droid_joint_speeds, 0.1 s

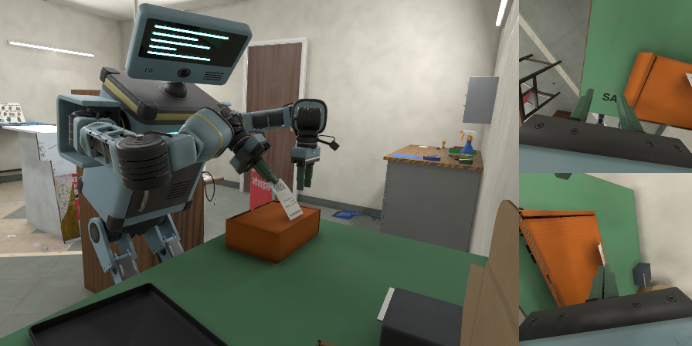R joints 110 15 -78 122 40 -103 -2, 492 10 166, 73 12 -67, 67 4 74, 0. L joints 131 43 -98 107 -80 88 -115, 488 198 122, 0 0 -100, 5 -100 0, 44. Torso joints 402. Base. Camera 962 -710 358, -57 80 -20, 81 59 4

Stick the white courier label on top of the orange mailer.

[-0.12, -0.01, -0.13, 0.13, -0.16, -0.04, 0.13, 1.00, 0.00, 0.01, 0.00, 0.01, 0.00, 0.00, 0.00, 0.60, 0.000, 0.000, 0.000, 0.00]
